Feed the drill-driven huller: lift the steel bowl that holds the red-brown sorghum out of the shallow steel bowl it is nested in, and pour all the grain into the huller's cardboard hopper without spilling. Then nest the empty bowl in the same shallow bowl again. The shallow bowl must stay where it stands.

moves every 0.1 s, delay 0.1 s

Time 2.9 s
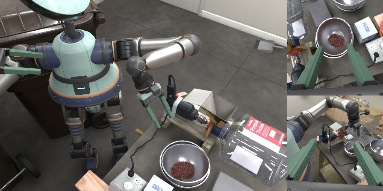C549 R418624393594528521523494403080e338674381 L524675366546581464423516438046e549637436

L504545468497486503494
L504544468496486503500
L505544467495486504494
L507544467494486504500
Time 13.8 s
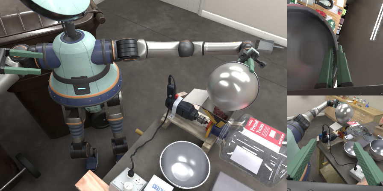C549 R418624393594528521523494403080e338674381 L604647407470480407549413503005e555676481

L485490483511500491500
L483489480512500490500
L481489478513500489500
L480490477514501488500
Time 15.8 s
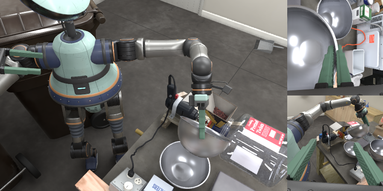C549 R418624393594528521523494403080e338674381 L552668346506572431463437431005e557653454

L483545481513496487500
L486545483514495488500
L488545485514495488500e483493457
L491545488514495487500e481495459
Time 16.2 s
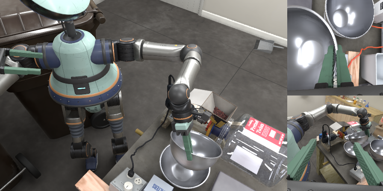C549 R418624393594528521523494403080e338674381 L545688337524581447458460419005e553651438

L493545491513495487500e479501459
L494549493512495487500e478507461
L496551494511496488500e477510464
L497548496509498491500
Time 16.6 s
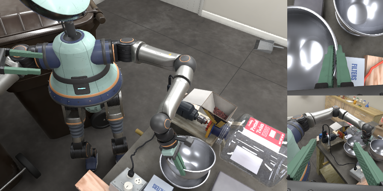C549 R418624393594528521523494403080e338674381 L542706333542583464459482411005e545651421

L497543498506499494500
L498536500
L500526501501500499500
L500516501
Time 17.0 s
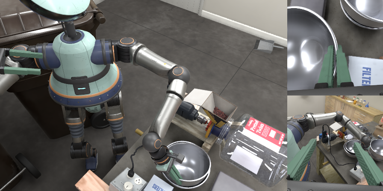C549 R418624393594528521523494403080e338674381 L541726332550582472460494409005e539657412

L500510500
L499505500501500499500
hold
hold
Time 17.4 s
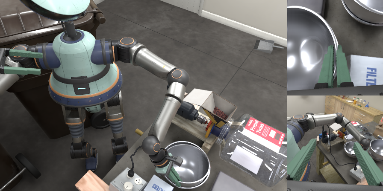C549 R418624393594528521523494403080e338674381 L541730332551582473459495409005e538660411

hold
L501500500500500500524
hold
L500500500
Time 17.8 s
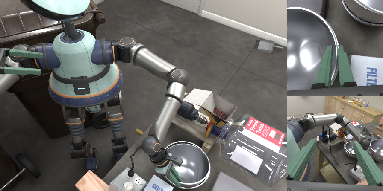C549 R418624393594528521523494403080e338674381 L541730332551582473459496409015e538660411

hold
hold
hold
L498498501
L496493502
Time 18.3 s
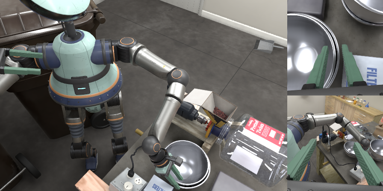C549 R418624393594528521523494403080e338674381 L541730332551582473459496409028e538660411

L492485504500500500503
L488477507
L485470508500500500517
L484464508
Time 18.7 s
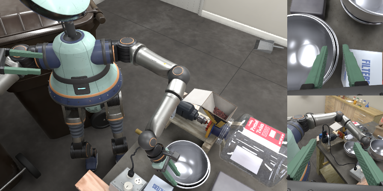C549 R418624393594528521523494403080e338674381 L537723334551582473459495409036e538657412

L485463508500500500519
L489467506e499482503
L493474504500500500509
L495483503
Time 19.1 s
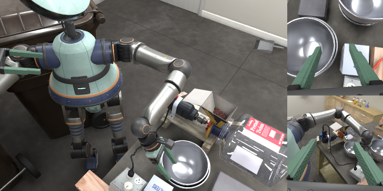C549 R418624393594528521524494403080e338674381 L531708337551581472459495409063e539650413

L497491502
L499496500
hold
hold
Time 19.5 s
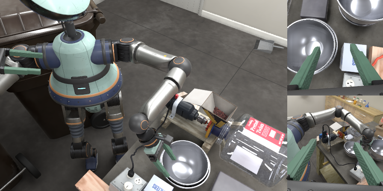C549 R418624393594528521523494403080e338674381 L530704338551581473459495409064e539648414

hold
hold
hold
hold
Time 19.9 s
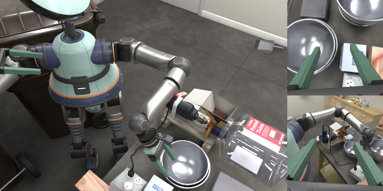C549 R418624393594528521523494403080e338674381 L530704338551581473459495409064e538647414

hold
hold
hold
hold
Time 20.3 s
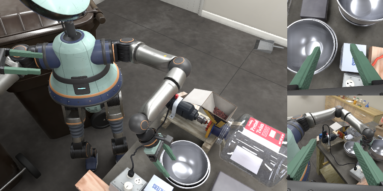C549 R418624393594528521523494403080e338674381 L530704338551581473459495409064e538647414

done
